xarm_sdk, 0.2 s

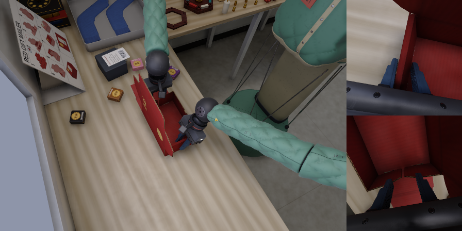R 783 -91 864, 1 0 -100, 100 -6 1, 46. L 790 128 816, 47 4 -88, -4 -100 -6, 27. Base. Camera 1031 410 1694, -28 -41 -87, -87 49 5
right.set_servo_cartesian([783.0, -91.2, 863.9, 179.4, -0.2, 86.7])
right.set_gripper_position(353)
left.set_servo_cartesian([789.9, 128.3, 816.3, -175.9, -27.8, -4.1])
left.set_gripper_position(211)
base.move(0.0, 0.0, 0.0)

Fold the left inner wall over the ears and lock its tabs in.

right.set_servo_cartesian([781.4, -91.0, 848.8, 180.1, 0.0, 86.8])
right.set_gripper_position(352)
left.set_servo_cartesian([790.5, 132.7, 816.6, -175.6, -28.1, -4.2])
left.set_gripper_position(134)
base.move(0.0, 0.1, 0.0)
